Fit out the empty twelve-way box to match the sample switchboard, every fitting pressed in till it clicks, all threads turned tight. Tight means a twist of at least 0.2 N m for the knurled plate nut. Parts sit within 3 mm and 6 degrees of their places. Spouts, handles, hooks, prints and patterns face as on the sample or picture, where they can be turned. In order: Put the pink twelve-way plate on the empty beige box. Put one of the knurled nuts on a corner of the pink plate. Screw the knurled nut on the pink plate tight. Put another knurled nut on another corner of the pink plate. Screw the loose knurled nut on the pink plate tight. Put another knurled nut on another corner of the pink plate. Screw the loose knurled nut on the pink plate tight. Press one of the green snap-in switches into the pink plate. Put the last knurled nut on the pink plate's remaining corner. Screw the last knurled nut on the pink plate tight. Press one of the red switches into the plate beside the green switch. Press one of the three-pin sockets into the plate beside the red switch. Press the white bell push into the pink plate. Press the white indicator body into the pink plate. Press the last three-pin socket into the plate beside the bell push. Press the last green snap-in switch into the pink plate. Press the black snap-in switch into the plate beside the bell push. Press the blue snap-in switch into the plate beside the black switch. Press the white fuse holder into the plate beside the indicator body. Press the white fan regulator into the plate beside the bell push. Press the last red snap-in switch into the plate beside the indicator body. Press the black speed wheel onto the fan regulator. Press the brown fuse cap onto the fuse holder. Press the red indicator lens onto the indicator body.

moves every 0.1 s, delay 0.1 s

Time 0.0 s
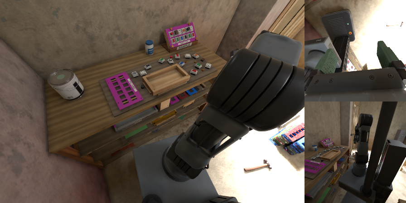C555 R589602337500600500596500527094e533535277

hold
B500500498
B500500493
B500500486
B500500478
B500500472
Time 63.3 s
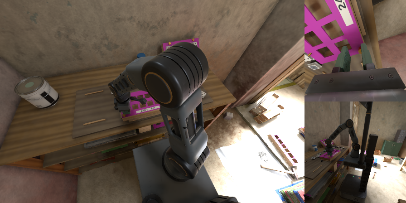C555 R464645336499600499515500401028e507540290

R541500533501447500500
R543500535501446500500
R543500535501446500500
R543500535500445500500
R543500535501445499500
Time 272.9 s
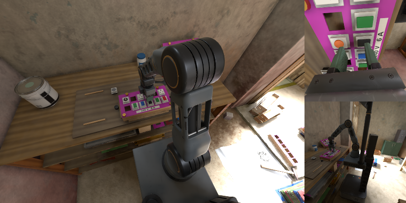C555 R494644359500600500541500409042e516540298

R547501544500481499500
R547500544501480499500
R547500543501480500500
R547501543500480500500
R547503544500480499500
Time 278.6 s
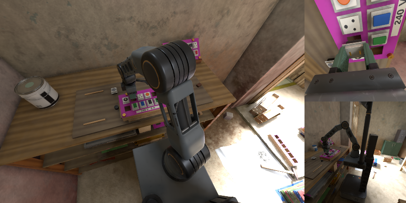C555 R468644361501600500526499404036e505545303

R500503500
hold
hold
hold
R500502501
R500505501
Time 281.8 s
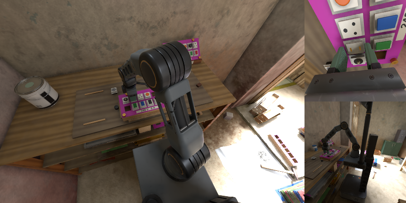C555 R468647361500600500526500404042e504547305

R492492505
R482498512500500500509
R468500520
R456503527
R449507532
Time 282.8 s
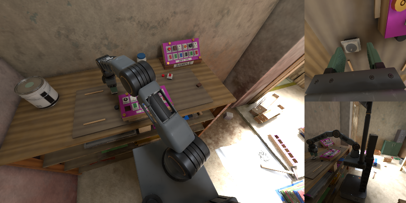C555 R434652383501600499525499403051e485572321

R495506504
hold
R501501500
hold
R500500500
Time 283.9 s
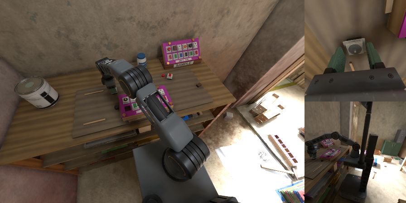C555 R432657385500600500525500403051e482577323

R500507500
R500503500500500500460
R500500500500500500460
R500500500500500500460
R500500500
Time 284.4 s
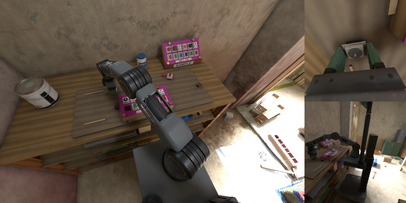C555 R432659385500600500525500403048e482579324

R500500500500500500460
R500500500500500500490
R501496500500500500490
R502491500500500500490
R509482499
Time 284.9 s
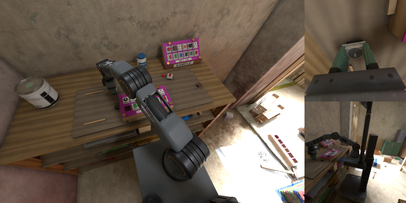C555 R432658385500600500525500403036e482579324

R521474496
R537467493
R553464490
R563465488
R568468487
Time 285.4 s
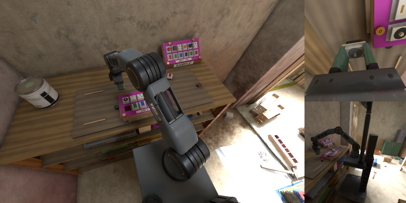C555 R451642381500600500525500403036e492562318

R568476487
R569486487
R568494487500499499500
R565498488
R554500490
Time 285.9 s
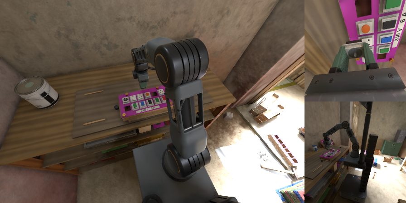C555 R488634373500600500526500403036e512544305

R539502493
R522507496
R509514499
R503519500
R500521500
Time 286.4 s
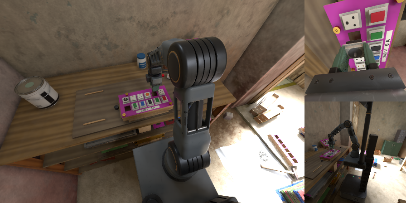C555 R502638370500600500526500403036e519541301

R500519500
R500515500
R500510500
R500505500
hold
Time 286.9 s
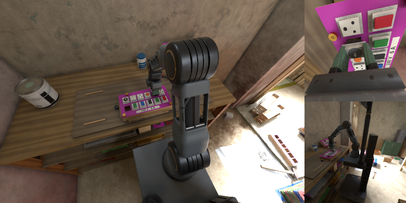C555 R502646370500600500526500404036e518544306

R500500500
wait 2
R500503501
R500506501
R500509500
R500510500
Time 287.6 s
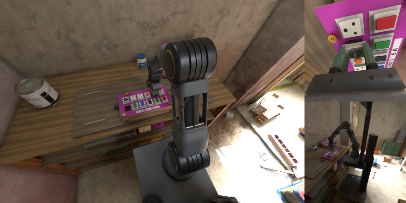C555 R502648370500600500526500404036e517544307

R500506500
R500502500
hold
hold
R500505500
R500511500
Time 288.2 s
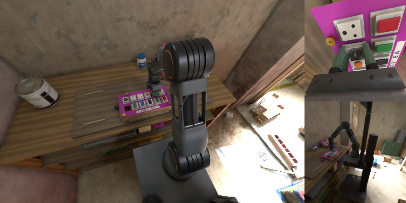C555 R502650370500600500526500404036e517545308

R500514500
R500517500
R500518500
R500517500
R500511500
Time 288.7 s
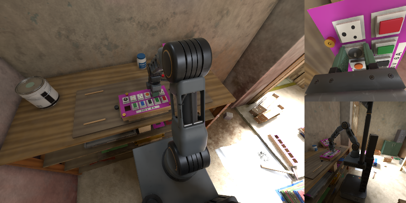C555 R502652371500600500526500404036e516546311

R500505500
R500501500
R500499500
R500498500
hold
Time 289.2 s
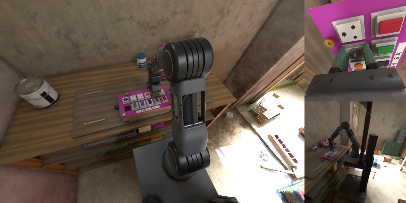C555 R502652370500600500526500404036e517546309

hold
R500498500500500500510
R500498500500500500506
hold
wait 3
R500498500
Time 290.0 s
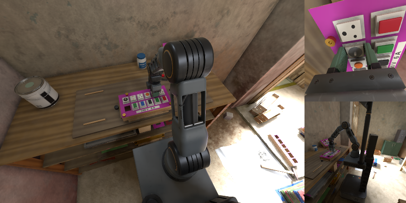C555 R502651370500600500526500404042e517545309

R500493500
R500488500
R500485500
R502486503
R506492508500502500500
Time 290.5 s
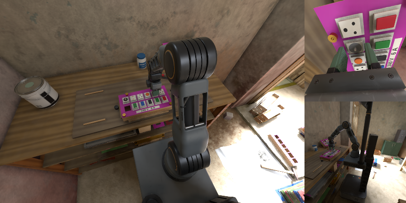C555 R502646370500600500526500404042e518544306

R512498519500506500509
R520500533500510500500
R527501544500513500500
R532503551500515500500
R534507554500516500500
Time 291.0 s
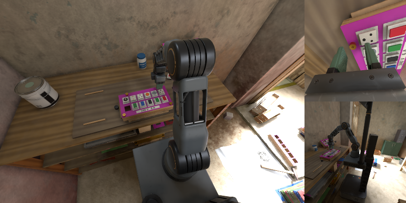C555 R511644383500600500513500401048e520548314

R534512555500516500500
R533516553501515499500
R530517549501514499500
R523514538501512500500
R515512525501508500500
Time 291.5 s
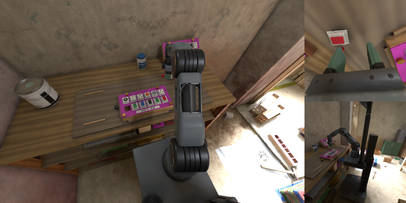C555 R529650412500600499484499401051e527568334

R508508513
R502504505500501500500
hold
hold
R500500500
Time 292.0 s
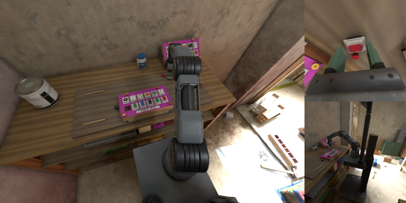C555 R534654419500600499476499403051e530577339

hold
R500502500
R500505500
R500508500
R500510500
R499510500
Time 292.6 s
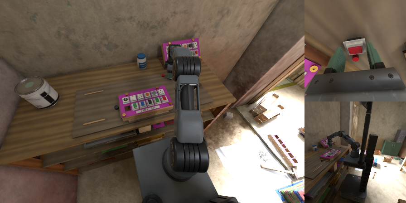C555 R534657419500600500476500403051e530578340

R499506500
R500503500500500500460
R500501500500500500460
R500500500500500500460
R500500500500500500460
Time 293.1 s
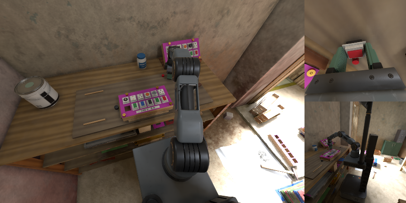C555 R533659419500600500476500403041e530579340

R500500500500500500463
hold
R500496499
R500491499
R495483494500499500500
R486474485500497500500
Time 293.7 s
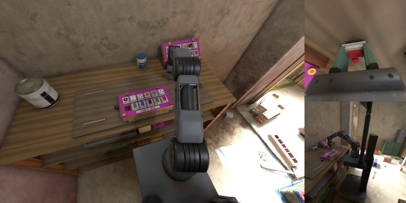C555 R533657419500600500476500403036e530578340

R475467474500495500500
R465463462500493500500
R458465455500492500500
R455469452500491500500
R455477451499491500500
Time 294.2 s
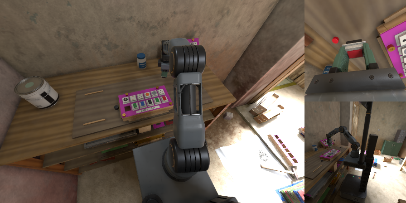C555 R518640403500600501487501401036e523557325

R455486450499491500500
R455493451499491500500
R455498451499491500500
R454500451499491500500
R454500450499491501500
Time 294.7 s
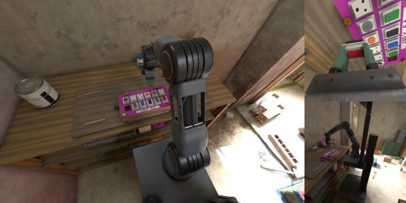C555 R493633377501600501504500400036e515544306

R455500451499491501500
R455500451500491500500
R458500454500491500500
R464500461499493501500
R474501473499495501500
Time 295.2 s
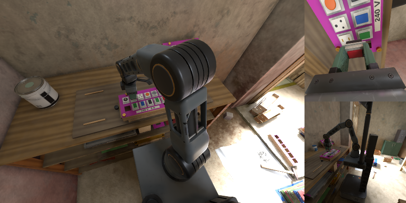C555 R469633351501600501521501402036e510539292

R485502485
R494508494499499500500
R498518499
R499524500
R500525500
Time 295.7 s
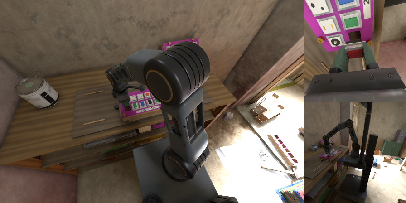C555 R461637343500600500526500403036e507540292

R501519500
R501512500
R500505500
hold
hold
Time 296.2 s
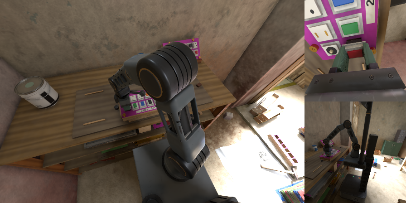C555 R461646343500600499526499403036e504542295

R500502500501499500500
R500506501
R500509500
R500510500
hold
